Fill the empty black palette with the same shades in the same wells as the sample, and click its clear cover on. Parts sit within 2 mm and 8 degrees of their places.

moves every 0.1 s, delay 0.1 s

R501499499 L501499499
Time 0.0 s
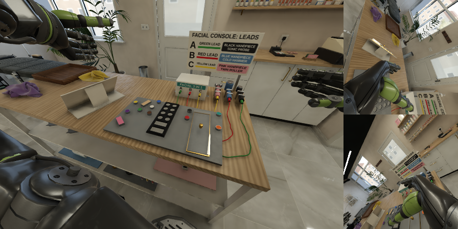C540 R569526304412510547546490588096t515488623i521606624m504606625r487607622l472604602e609596233 L449507343554513583580460454096t515512623i521394624m504394625r487393622l472396602e383535290

Lm500502500
Li498500500m500519499r500511501l500502501
R501500500 Li496500500m500544485r500542494l502524507
Li495500500m502555462r502563467l506554496
Lm502540457r503550448l507561468
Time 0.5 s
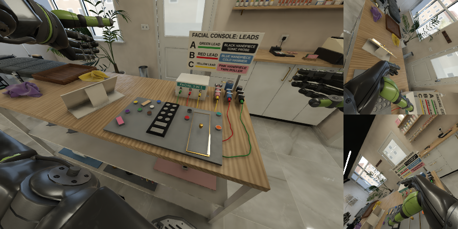C540 R570526304412510547546490588096t515488623i521606624m504606625r487607622l472604602e609596233 L449507343554512583579460454091t515512623i519395624m504417622r487411622l472403606e383535290

Li498500500m502517470l505538455
Ll501511465
Lm500501494l500500486
Lm500500495r500500498l501500496
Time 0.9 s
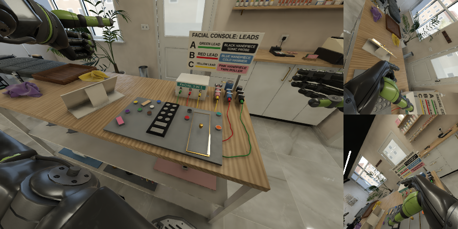C540 R570526304412510547546490588096t515488623i521606624m504606625r487607622l472604602e609596233 L449507343554513583580460454071t515512623i515395624m506457579r490461571l478462564e383535290

R500497499 L501497500r500499496l501499497
R500492499e500493500 L501492500r500500498l501500498e500494500
R501486499e499486499 L500485499r500500498l500499499e500487501
R501480500e499480499 L500479499r500500498l500499499e500481501
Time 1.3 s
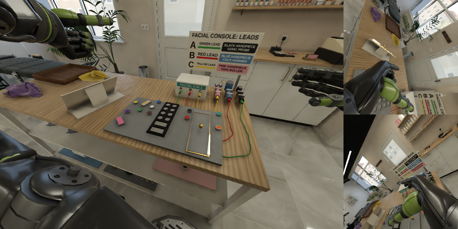C540 R569526304412510547546490588096t515488623i521606624m504606625r487607622l472604602e609595234 L449507343554513583579460454072t515512623i515394624m506457574r490460568l479462560e383533290

R501475500e501476501 L501475500e500476499
R501472499e502474503 L501472500e500473496
R501476499e501477501 L501475499e500476497
R501479499e500480500 L501479498e500480500
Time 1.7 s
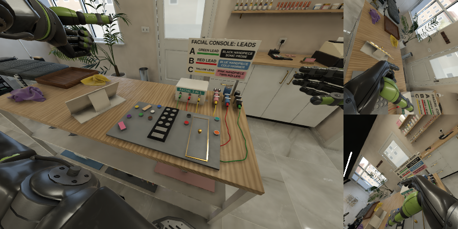C540 R570524304412510547546490588096t515488623i521606624m504606625r487607622l472604602e610594234 L448506343554513583580460454072t515512623i515394624m506457574r490460566l479461559e383532288

R501480499e500481499 L501480499e500481501
R500480499e500480500 L501480500e500480501
R500479500e500480500 L501478499e500479500
R500478500e500479500 L501478499e500479500
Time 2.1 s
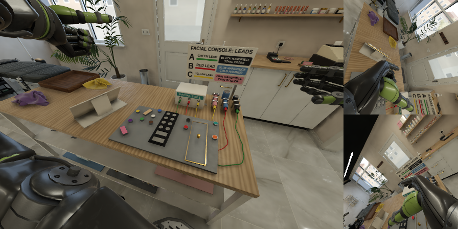C540 R570525304412510547546490588096t515488623i521606624m504606625r487607622l472604602e610595234 L449506343554513583580460454071t515512623i515394624m506457574r490460566l479461559e383533289

R501478499e500479500 L500478499e500479500
R501479498e500480500 L500478499e500480501
R501481499e499482499 L501480499e500482502
R500485499e498485497 L501485499e500486505
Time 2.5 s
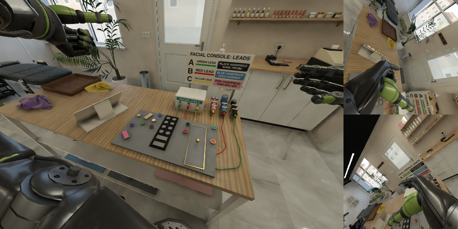C540 R570525304412510547546490588096t515488623i521606624m504606625r487607622l472604602e610594234 L449506343554513583580460454071t515512623i515394624m506457574r490460566l479461559e383532289

R500492499e498492497 L500492498e500493504
hold
hold
hold
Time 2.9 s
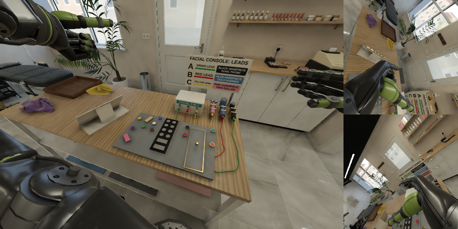C540 R569527304412510547546490588096t515488623i521606624m504606625r487607622l472604602e609597233 L448508343554513583579460454071t515512623i515394624m506457574r490460566l479461559e383535290

hold
hold
L501499499 B498495504
B494483513
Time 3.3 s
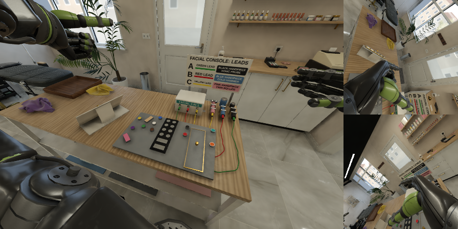C540 R569526304412510547546490588096t515488623i521606624m504606625r487607622l472604602e609596233 L448507343554513583580460454071t515512623i515394624m506457574r490460566l479461559e383535290

B490468524
B487457532
B486453535
B487458531
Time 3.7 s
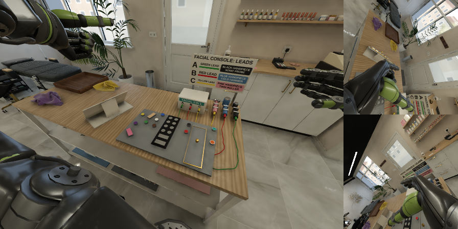C541 R571526303412510547546490588096t515488623i521606624m504606625r487607622l472604602e612597231 L450507342554513583580460454071t515512623i515394624m506457574r490460566l479461559e385533284

B491470523
B496486511
hold
hold
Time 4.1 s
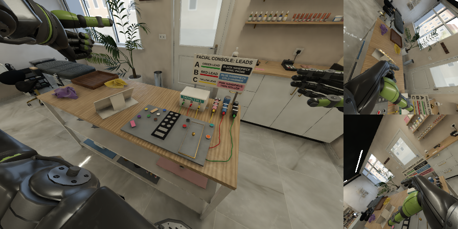C540 R569526305412510547546490588096t515488623i521606624m504606625r487607622l472604602e607596236 L448507344554512583580461454071t515512623i515394624m506457574r490460566l479461559e381537293

hold
hold
hold
hold
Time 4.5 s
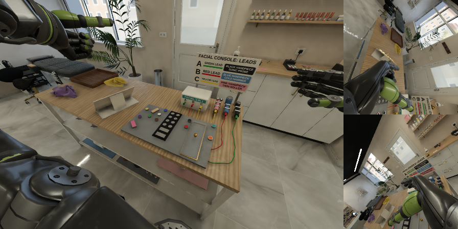C541 R569526304412511547546490588096t515488623i521606624m504606625r487607622l472604602e610596232 L449508343554513583579460454071t515512623i515394624m506457574r490460566l479461559e384535289

hold
hold
hold
hold
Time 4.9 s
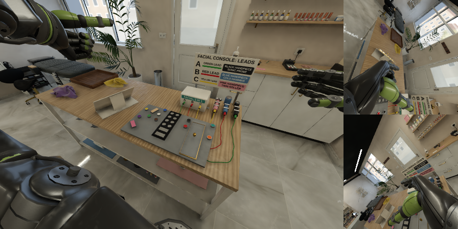C540 R569526304412510547546490588096t515488623i521606624m504606625r487607622l472604602e609596233 L449507343554513583580460454071t515512623i515394624m506457574r490460566l479461559e383535290

L502499498
L504500499500502499500
L508501500499504496500
L512503502497506494500
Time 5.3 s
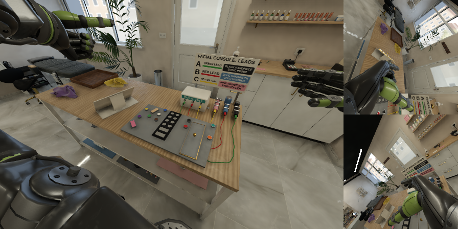C540 R569526304412510547546490588096t515488623i521606624m504606625r487607622l472604602e609596233 L449508343555512583579460453071t515512623i515394624m506457574r490460566l479461559e383535290

L515505503496508492500
L519505503496510489500
L524505503494511486500e500506504
L528506502492513484500e501506505
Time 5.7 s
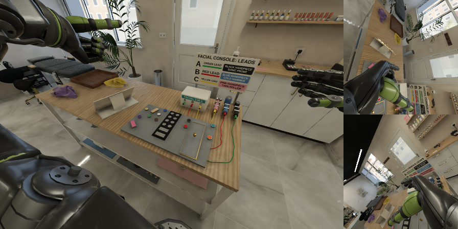C540 R569526304412510547546490588096t515488623i521606624m504606625r487607622l472604602e609596233 L456510345566509575567447447071t515512623i515394624m506457574r490460566l479461559e383538293

L530505500491514482500e502510509
L532504499489515478500e502513510
L533503497487517475500e503516510
L534499494485517472500
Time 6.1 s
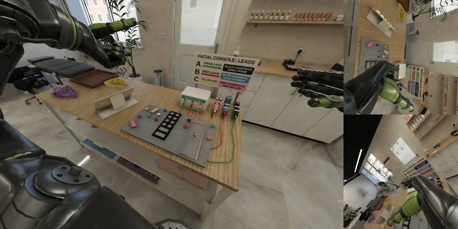C540 R569526304412510547546490588096t515488623i521606624m504606625r487607622l472604602e609596233 L470513345580497559537424446071t515512623i515394624m506457574r490460566l479461559e384541295

L533495492483517470500
L530491492480518468500
L527486492477518465500
L522481494474517463500
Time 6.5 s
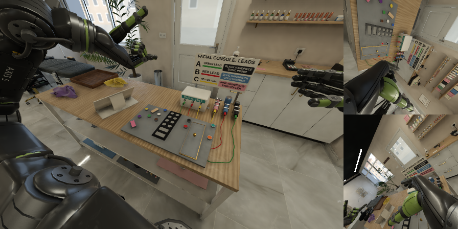C540 R569526304412510547546490588096t515488623i521606624m504606625r487607622l472604602e609596233 L485510342586472542486407466071t515512623i515394624m506457574r490460566l479461559e386548300

L516478496471516461500
L509475501469516460500
L501473508467516459500
L493474517465515458500e511526511
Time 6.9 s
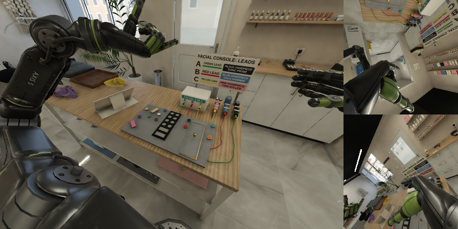C540 R569526304412510547546490588096t515488623i521606624m504606625r487607622l472604602e609596233 L491498342567440545427435521071t515512623i515394624m506457574r490460566l479461559e390560306

L486478526463515458500e511525509
L480484535461514457500
L476493543460512457500
L473505550459511458500
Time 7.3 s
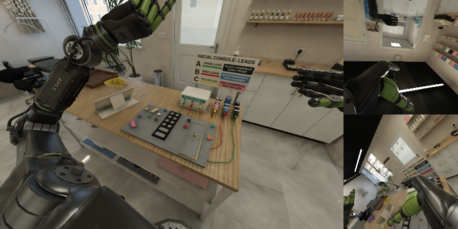C540 R569526304412510547546490588096t515488623i521606624m504606625r487607622l472604602e609596233 L483490357538440571417513555071t515512623i515394624m506457574r490460566l479461559e395570310

L471517555459510457500
L471529557459508458500
L473543557459505459500e513523503
L477555554460503461500e513522502
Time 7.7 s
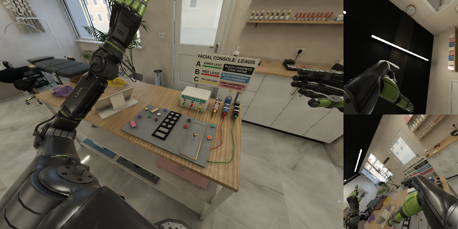C541 R569526304412510547546490588096t515488623i521606624m504606625r487607622l472604602e609596233 L470501383521476595457585531071t515512623i515394624m506457574r490460566l479461559e401581311

L481566548461501463500e514522501
L485574541462498464500e514521500
L490580533462496467500e515520500
L495583523464495470500e514518500
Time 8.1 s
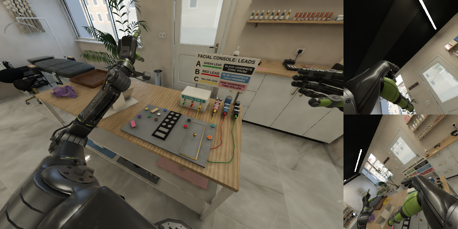C541 R569526304412510547546490588096t515488623i521606624m504606625r487607622l472604602e609596233 L462529402520518596506598481071t515512623i515394624m506457574r490460566l479461559e405589311

L498584513465493473500e513517499
L501580505467492477500e514516499
L502571498470491481500e513513500
L503564493473490485500e512510501
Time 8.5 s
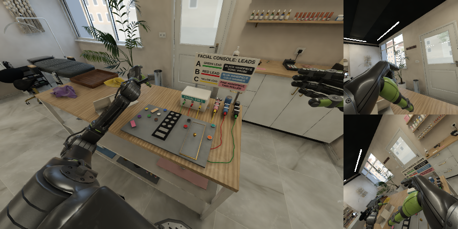C541 R569526304412510547546490588096t515488623i521606624m504606625r487607622l472604602e609596233 L461567409527555579546564439071t515512623i515394624m506457574r490460566l479461559e411597310

L504557489475490488500e512509501
L504550486478491490500e511508501
L504543484480492492500e509507500
L504537484482493494500e509506501
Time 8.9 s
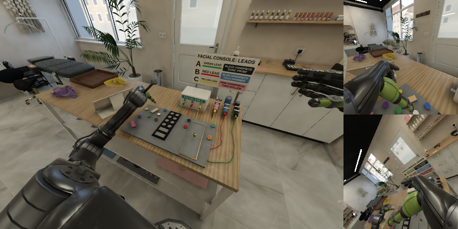C541 R569526304412510547546490588096t515488623i521606624m504606625r487607622l472604602e609596233 L462595404531575558565527429071t515512623i515394624m506457574r490460566l479461559e415601310

L505530485485494495500e508505501
L504524486488495496500e507505500
L503517489491496498500e505503500
L502511492494498499500
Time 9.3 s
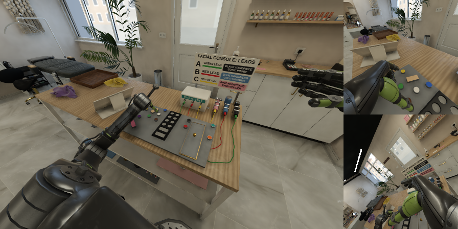C541 R569526304412510547546490588096t515488623i521606624m504606625r487607622l472604602e609596233 L464610397533584542574505432071t515512623i515394624m506457574r490460566l479461559e418604310

L501505495497499499500
L500501497
L500499498499500500500
L500498499
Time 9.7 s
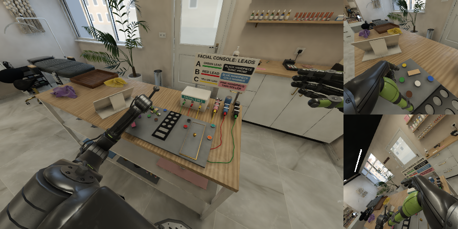C541 R569526304412510547546490588096t515488623i521606624m504606625r487607622l472604602e609596233 L464614395533586538575500434071t515512623i515394624m506457574r490460566l479461559e419605309

hold
hold
hold
L500497498
L500497497
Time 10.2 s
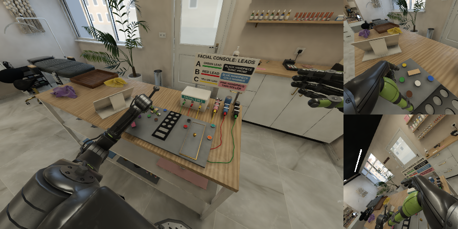C541 R569526304412510547546490588096t515488623i521606624m504606625r487607622l472604602e609596233 L464614395533587537575499434071t515512623i515394624m506457574r490460566l479461559e419605310

hold
hold
hold
L498500501t500489501i500511501
L497502503
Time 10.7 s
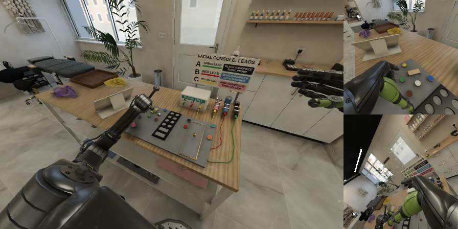C541 R569526304412510547546490588096t515488623i521606624m504606625r487607622l472604602e609596233 L464613395533587537575500434071t515512623i515394624m506457574r490460566l479461559e419605310

L495504504t500486501i500514501
L493505505t500488500i500513500
L493505506t500487500i500513500
L493505506t500488500i500512500
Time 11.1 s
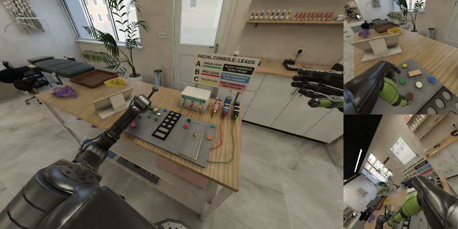C541 R569526304412510547546490588096t515488623i521606624m504606625r487607622l472604602e609596233 L462616397533587537575499434047t515496625i515412625m506457574r490460566l479461559e418604309

L493505506t500489500i500505500
L493506506501499501500t500497500i500505500
L494506506t500498500i500503500
L495507505500500500500t500498500
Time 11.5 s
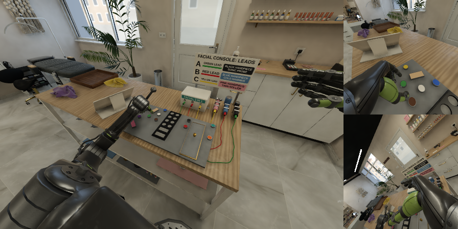C541 R569526304412510547546490588096t515488623i521606624m504606625r487607622l472604602e609596233 L459619401532587538576500435029t515484624i515423625m506457574r490460566l479461559e418605309

L495507504t500492499i500508499m500500499
L495508504t500498500i500501500m501500500
L496509503t501491499i501509499m500500499r500500499l500500499
L497509501t500502500i500497500m500500501r499500500l500501500
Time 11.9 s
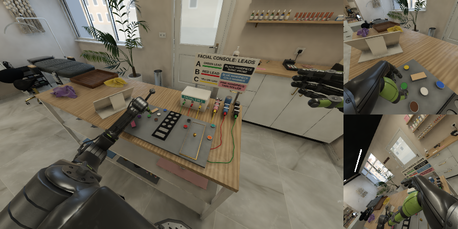C541 R569526304412510547546490588096t515488623i521606624m504606625r487607622l472604602e609596233 L456623403533587538576500434022t515479624i516428625m507457574r490460566l479461559e418605308

L499508500l500500501
L500506499i499495501r500500501l500500501
L500503499
L500500499
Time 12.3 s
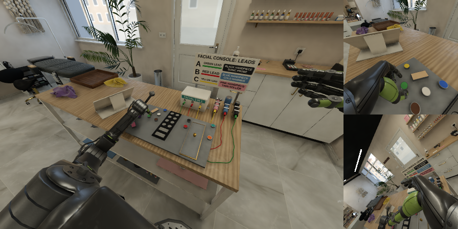C541 R569526304412510547546490588096t515488623i521606624m504606625r487607622l472604602e609596233 L456627404533587538576500434024t515481624i515425625m506457575r490460566l479461560e418606307

hold
L500499499
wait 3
L500502501
L501507503i500502499
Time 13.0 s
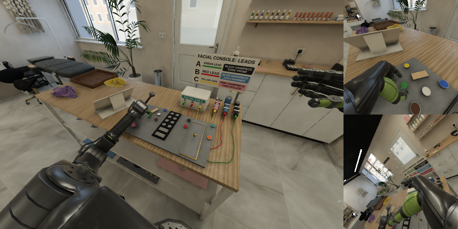C541 R569526304412510547546490588096t515488623i521606624m504606625r487607622l472604602e609596233 L456627404533587538576500435025t515481624i515425626m506457575r490460566l479461560e418606307

L501509502t500495500i500506499m500500499r500500499l500500499e501500501
L501509500t500497500i500502500m500499500
L500506499t500496500i500503500m500500499
L500502499t500501500i500499500m500500501
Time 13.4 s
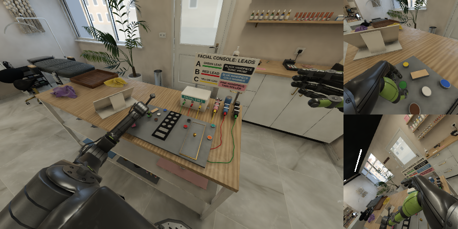C541 R569526304412510547546490588096t515488623i521606624m504606625r487607622l472604602e609596233 L456631405533587538576500435020t515478624i515429625m506457574r490460566l478461559e418606307

Lt500501500r500500501l500500501
hold
hold
L500501498
L500503498l501500500
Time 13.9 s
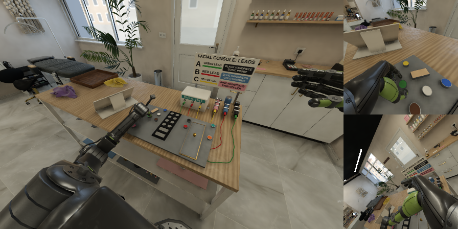C541 R569526304412510547546490588096t515488623i521606624m504606625r487607622l472604602e609596233 L456632405533587538576500435021t515478624i515428625m506457575r490460566l478461560e419607307

L500502499
L501501499
hold
L500500499
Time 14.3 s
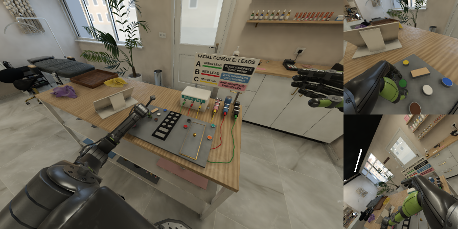C541 R569526304412510547546490588096t515488623i521606624m504606625r487607622l472604602e609596233 L456634405533587538576500435021t515478624i515428625m506457575r490460566l479461560e419607306

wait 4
L500499499
hold
L500500498
hold
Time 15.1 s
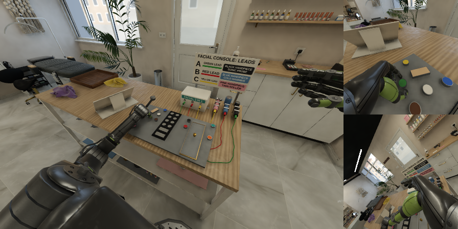C541 R569526304412510547546490588096t515488623i521606624m504606625r487607622l472604602e609596233 L456634405533587538576500435021t515478624i515428625m506457575r490460566l479461560e419608306

hold
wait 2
L500498500
Lt499495500i500505500
L500497500t499499500i500501500m500500499
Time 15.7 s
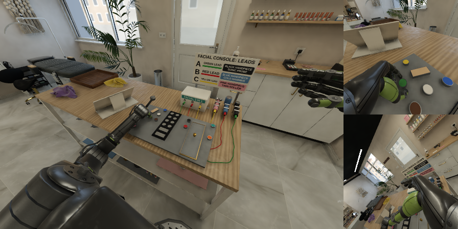C541 R569526304412510547546490588096t515488623i521606624m504606625r487607622l472604602e609596233 L456634405533587538576500435021t516478624i515428625m506457575r490460566l479461560e419607306

Lt500495499i500505499m500500498r500499498l500500499
L499497499t501491498i501509498m500500497r500500497l500500497
Lt501489498i501510498m500500497r500500497l501500497
Lt499503501i499497501m500500502r500500501l500500501
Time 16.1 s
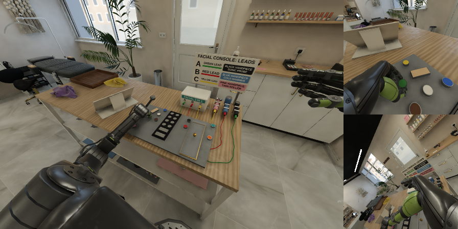C541 R569526304412510547546490588096t515488623i521606624m504606625r487607622l472604602e609596233 L456634405533587538576500435012t516472623i516434624m506457572r490460564l479461558e419607306

Lt499500500i500501500m500500502l500500501
L501497499t500495499i501506499m500500499r500499499l500499499
L501491499t501490498i501510498m500500497r500500497
L502484498m500500497l501500497
